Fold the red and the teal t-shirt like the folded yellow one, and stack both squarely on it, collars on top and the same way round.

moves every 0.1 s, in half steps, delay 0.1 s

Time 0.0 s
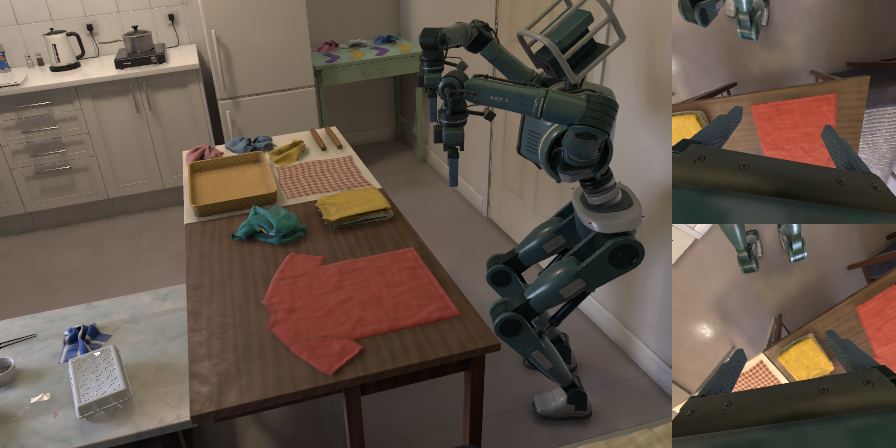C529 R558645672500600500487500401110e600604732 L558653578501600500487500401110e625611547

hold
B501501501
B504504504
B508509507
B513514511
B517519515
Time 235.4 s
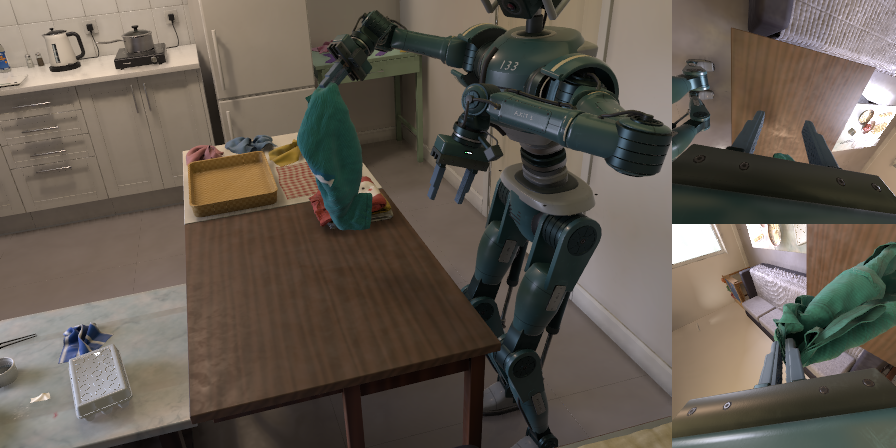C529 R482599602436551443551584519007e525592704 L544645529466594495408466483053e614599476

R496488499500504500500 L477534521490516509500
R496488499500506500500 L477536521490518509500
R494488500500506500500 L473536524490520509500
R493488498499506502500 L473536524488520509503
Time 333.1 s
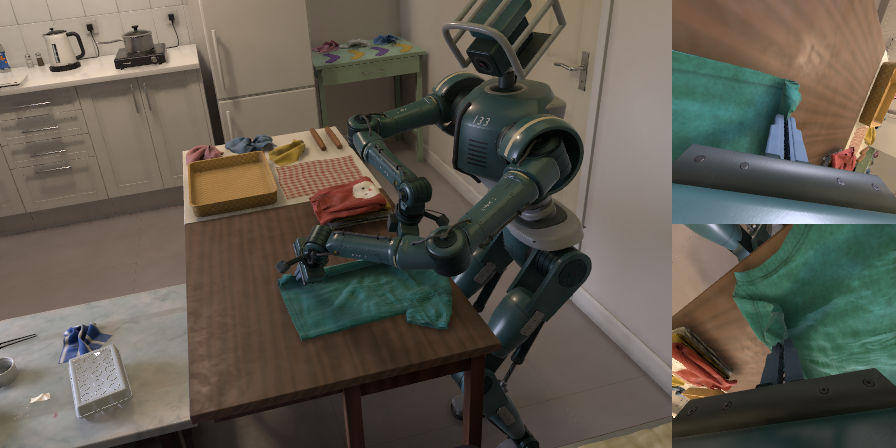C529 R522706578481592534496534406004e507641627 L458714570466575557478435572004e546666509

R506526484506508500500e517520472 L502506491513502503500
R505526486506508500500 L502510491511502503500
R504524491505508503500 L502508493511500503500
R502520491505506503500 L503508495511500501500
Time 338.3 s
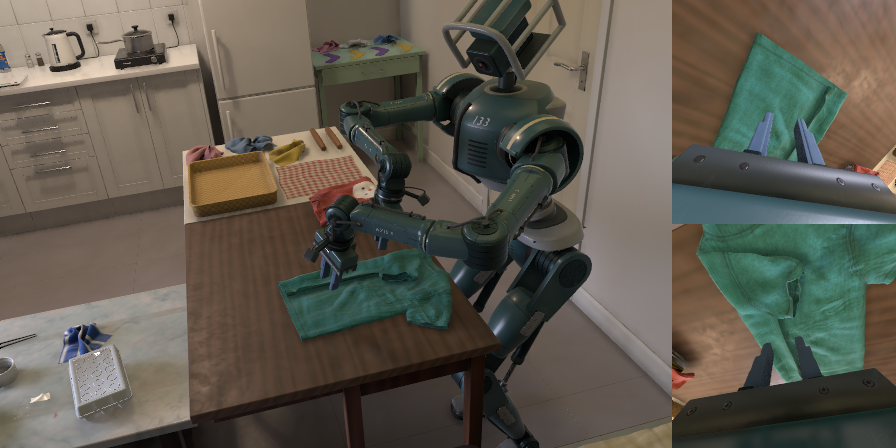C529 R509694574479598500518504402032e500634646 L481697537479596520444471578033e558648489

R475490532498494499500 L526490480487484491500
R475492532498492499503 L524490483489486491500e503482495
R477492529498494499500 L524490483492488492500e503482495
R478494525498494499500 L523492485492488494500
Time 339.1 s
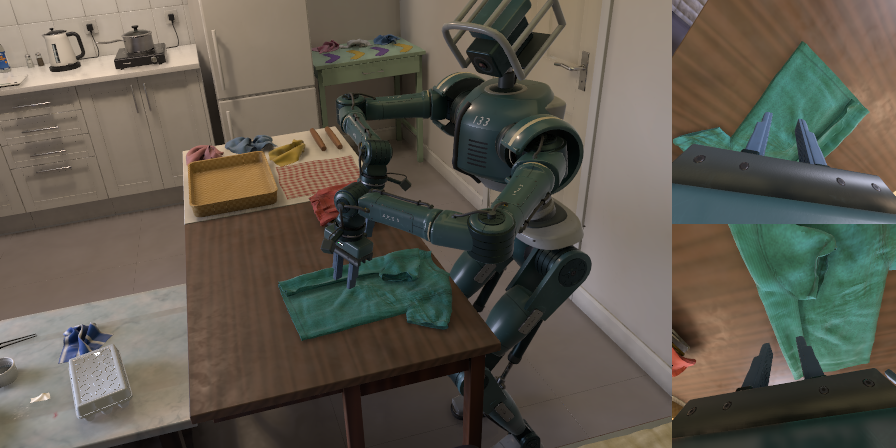C529 R501691584480598495525500403035e498633660 L489694531485599506431486571034e560643487

R499500498
hold
hold
B500503503
B501510510
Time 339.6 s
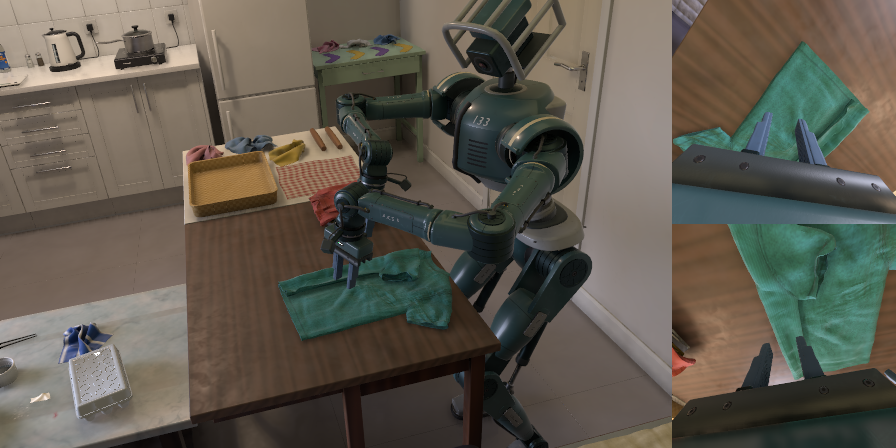C529 R501691583480598495525500403035e498633659 L489694531485599506431486571034e560643487

B502519520
B502526527
B502529530
B502529530
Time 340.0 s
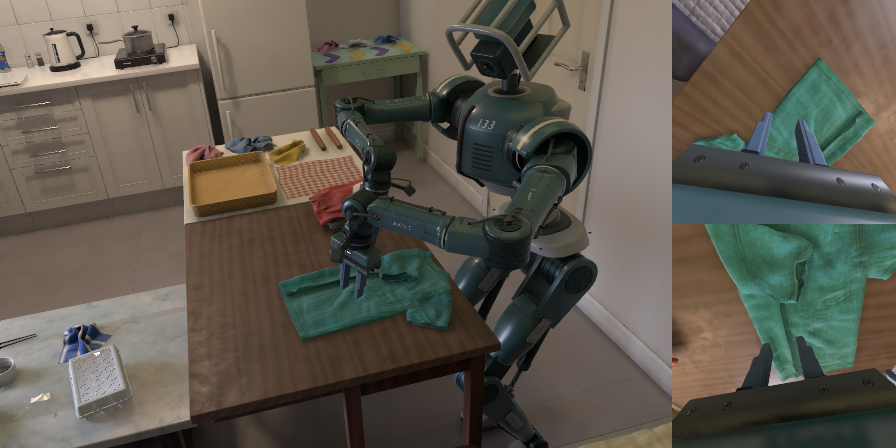C529 R504691569480598494531500405035e496633642 L495694516485599505427486567034e571643475

B502526527
B501519521
B501510511
hold
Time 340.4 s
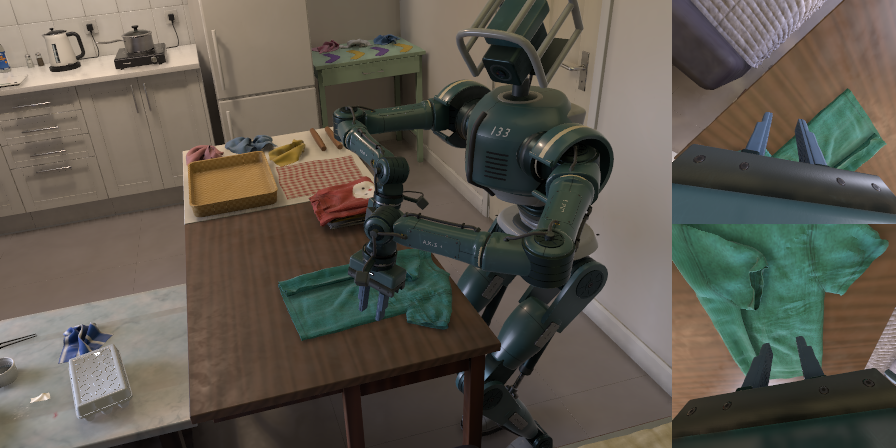C529 R510691552481598493537500407035e496633626 L504694498484599504422485561034e581643465

hold
hold
hold
hold
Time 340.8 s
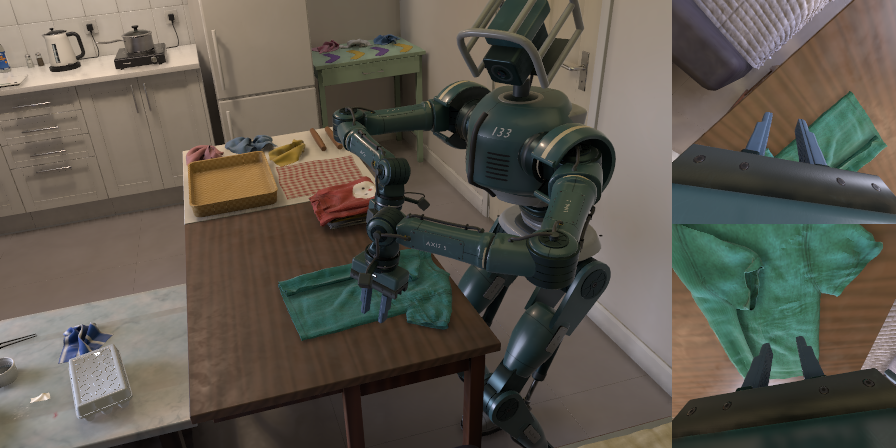C529 R510691552481598492537500407035e496633627 L504694498485599504422485561034e581643465

hold
R498500501500494500500 L502500501500496500500
R496500501502488501500 L506500500502492499500
R494500500502484501500 L508500500501492498500
R494500500502484501500 L509500502501490498500
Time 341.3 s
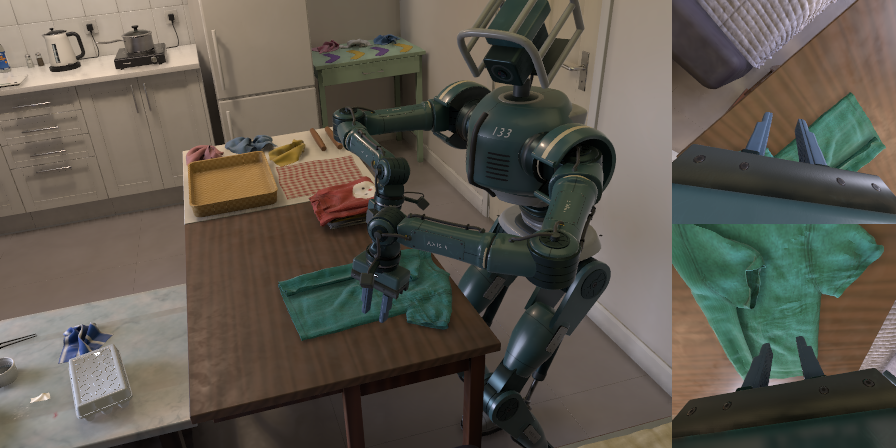C529 R509691552481598492543501410035e496633627 L505694498485599504420485558034e581644465

R492500500502482501500 L509500502501490498500
R492500500502482501500 L509500502501488498500
R492500500502480501500 L511500501502488499500
R492500500504478501500 L511500503502488499500
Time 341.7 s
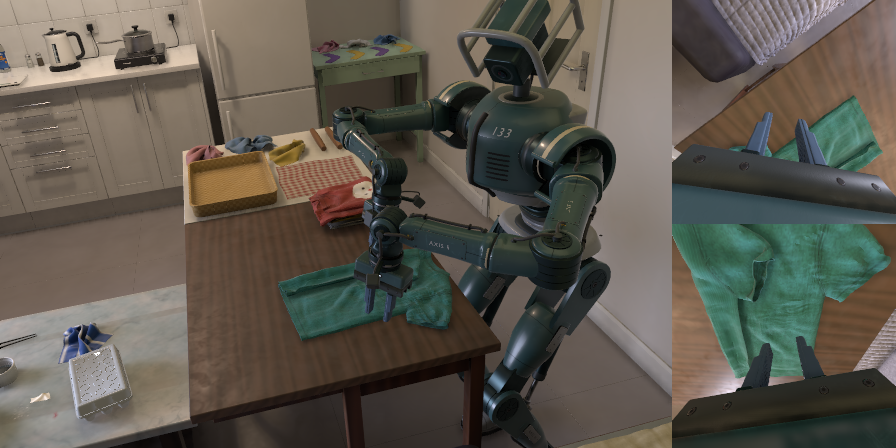C529 R507691552481598491554503416035e496633628 L507694499486599504415486551034e582644464

R492500500504478501500 L511500503501486498500
R491500498504478501500 L511500503501486498500
R489500499503476503500 L511500503501486498500
R489498499503474503500 L513500503501484498500
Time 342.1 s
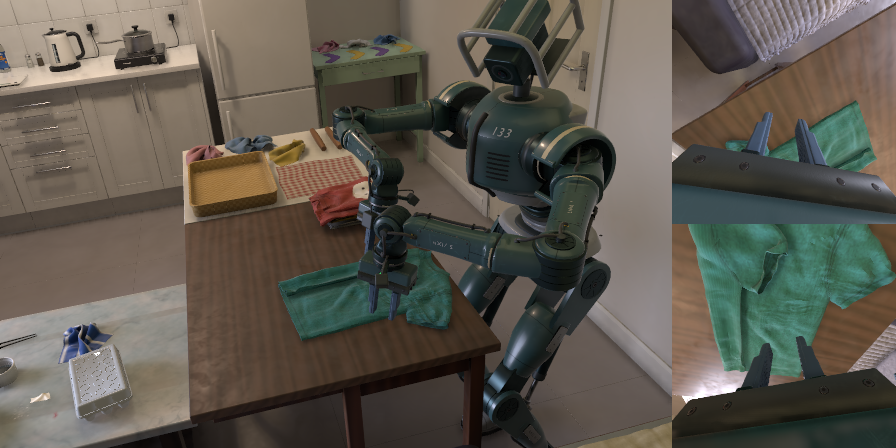C529 R505691552481598491567506426035e496633629 L509694499487599503411487543034e584644464

R489500499504472501500 L514500505503484497500
R489500499504472501500 L514500505503484497500
R489500497505470503500 L514502505503482497500
R487500497505470503500e501488502 L514502505501482498500
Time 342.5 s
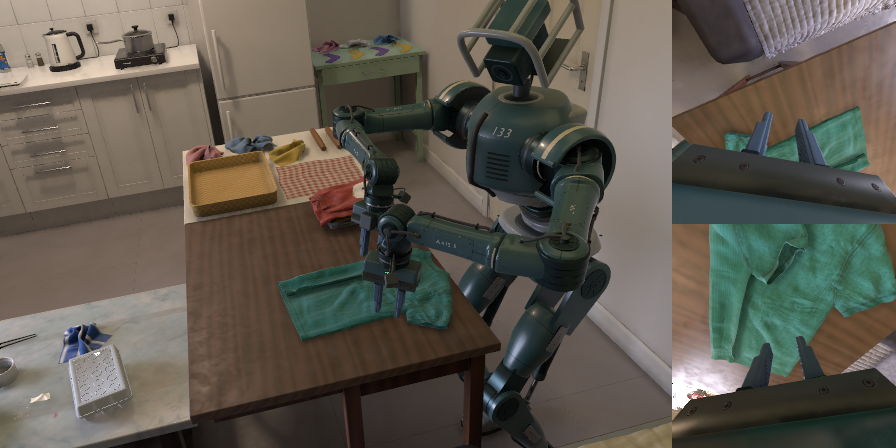C529 R503691551482598490581509442035e496633629 L512694500488599504406488531034e585644463

R487500497505470503500e501490502 L514500505501482498500e502498499
R486498495505468503500 L514500506503482495503e502496499
R488500495505468503500 L514500506503480497500e504496499
R488502495505468503500 L514502506503480497500
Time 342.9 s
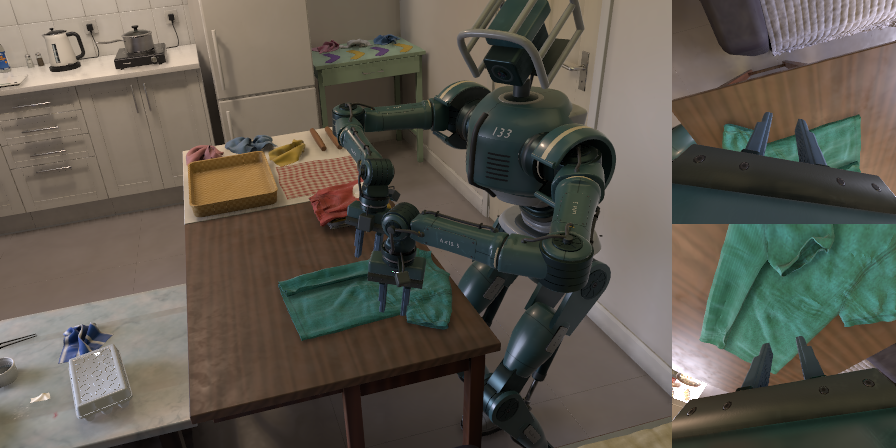C529 R500691551482598490592513463035e496631629 L515694502491599504402490517037e586644463

R486500495505466503500 L514500506503480497500
R486498495504466501500 L515500508503480497500
R486500495504464501500 L515500508503478495500
R486500494505464503500 L515500508503478495500
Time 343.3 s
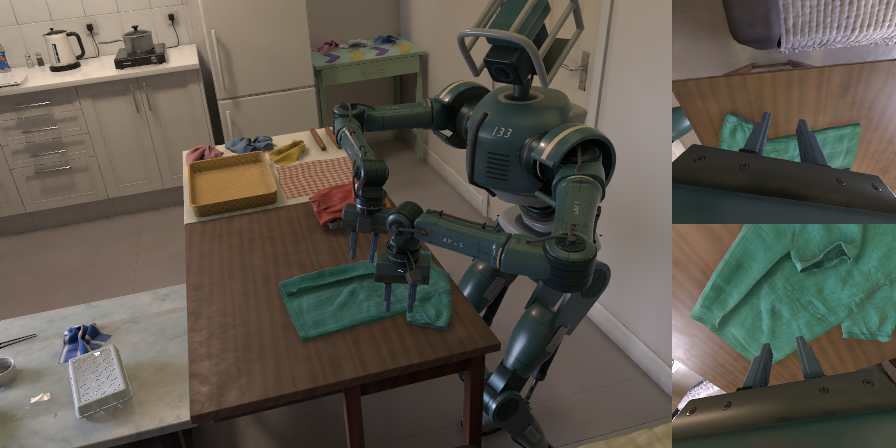C529 R498691550484598489598515488035e496631629 L518694503492600504400492502037e587644462

R483500492505464505500 L515500508503478497500
R486500494507464502500 L514500506501480498500
R486500494507464502500 L513500509503480497500
R486500494505464503500 L513500509503478497500
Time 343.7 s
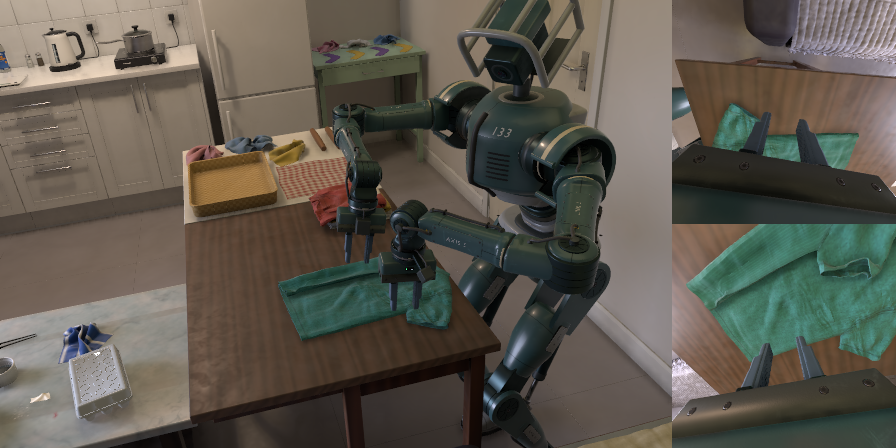C529 R494691548484598489597517515035e496631628 L521694505494600505401494486037e588645462

R485500492505464503500 L513500509503476497500
R485500492507462504500 L513500511501478496500
R485502492509462504500e503492482 L513502511501478496500
R485504490509464504500 L511504511501478498500
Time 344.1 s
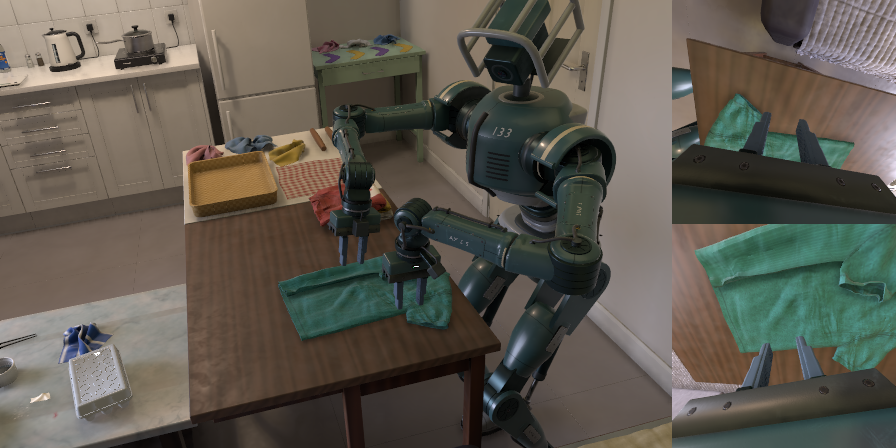C529 R491691547485598490589518542035e496631626 L524694507495600505405497470037e589645462

R484504488508464506500 L513504511499478498500e500496500
R486506487508464506500 L513504511499478496500
R486508487507464504500 L511506511501478496500
R486510485509466504500 L511508511501478498500
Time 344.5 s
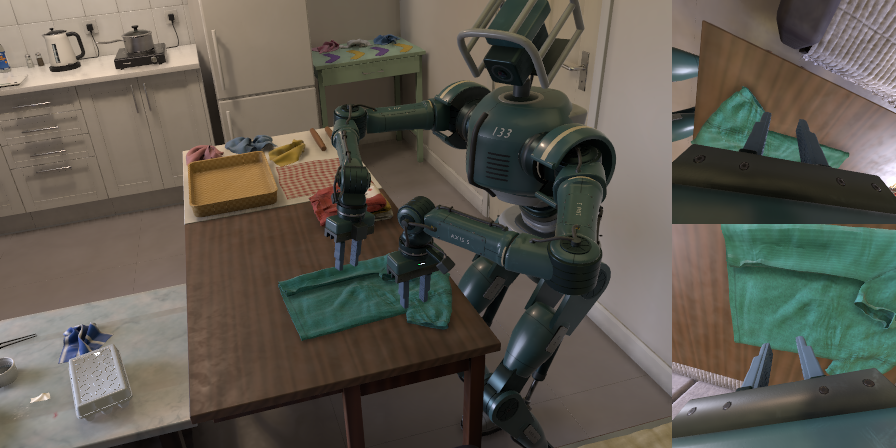C529 R488692544484598492574517565035e497631622 L527695509497600505411499454037e589645462

R485510483509466504500 L511508511501478498500
R485510483507466504500 L511510511499478498500
R485512483507466504500 L510510514499478498500
R485512481507468504500 L510510514501480498500
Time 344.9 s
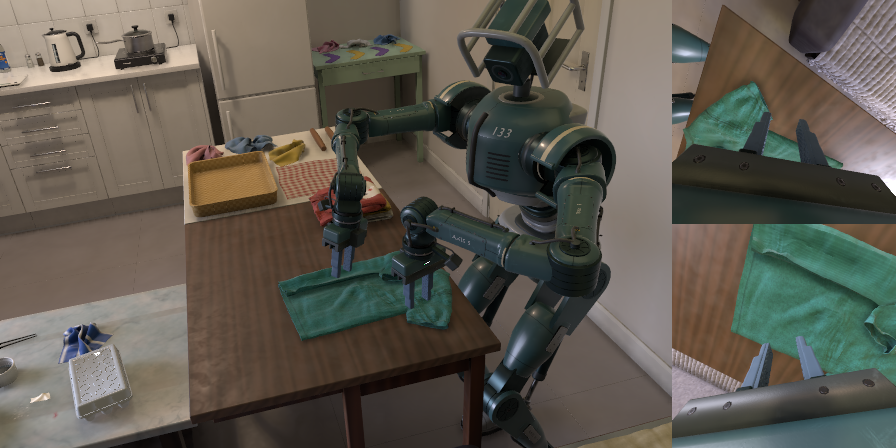C529 R485694541483598494555514582035e498632617 L529697512498600504420501440037e589646462

R486512481507468504500 L509510512501480498500
R486512481507468504500 L509512512501480498500
R486514481507470504500 L510512514499480496500
R486514481505470505500 L510510514499482498500
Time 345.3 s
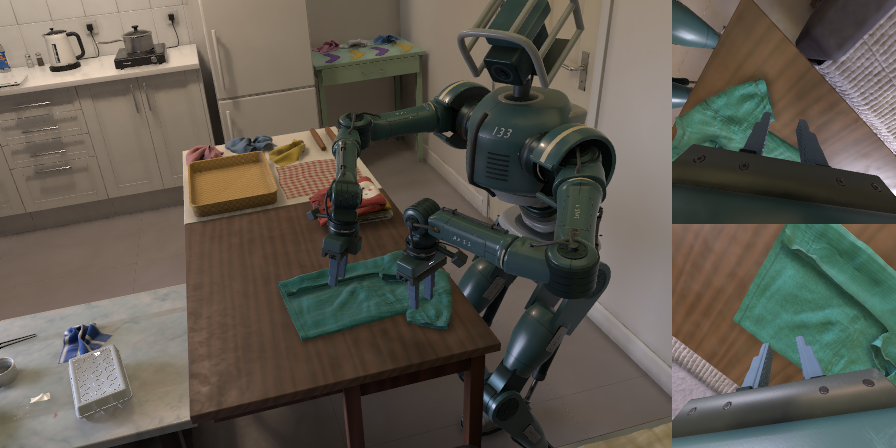C529 R482697537481598496533510594035e500634612 L531699514499600505430502429037e588648462

R486512481505470505500e510500475 L508510512501482498500
R488512480507472504500 L508510512501482498500
R488512480507474502500 L508512512499484498500
R489514482505474503500 L508512512499484498500
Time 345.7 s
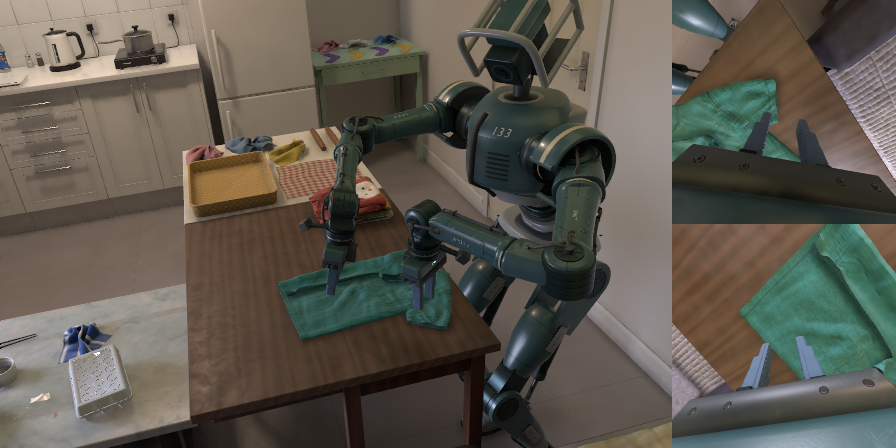C529 R479700532479598497510505599035e503635607 L533702518500600504441503419037e587649463

R489512482505476503500 L507510511501484498500
R489512482505476503500 L507510511501484498500
R489512482505476503500 L505510511499486498500
R489512484505478505500 L505510511499488498500
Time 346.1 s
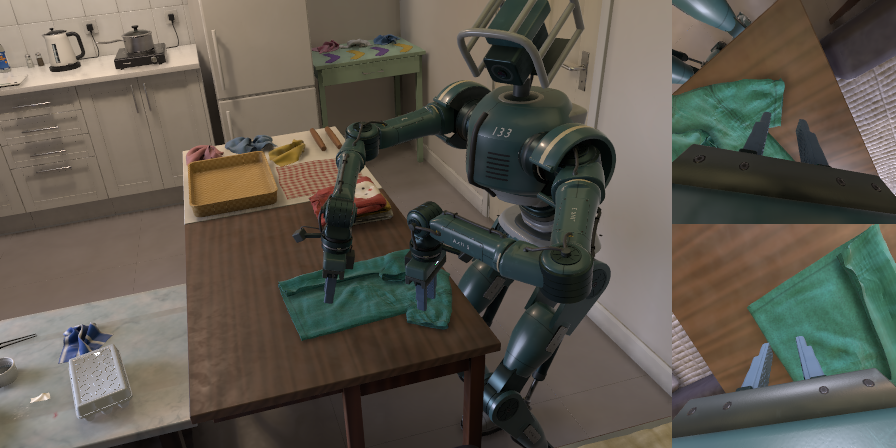C529 R476703529478598497494502600035e505637602 L535704520501600505450505413037e586651464

R492510486505480503500 L505510509500488500500
R492510486505482503500 L507508509502488499500
R492510486503482503500 L505508509501488498500
R492510488503484503500 L504506507499490498500
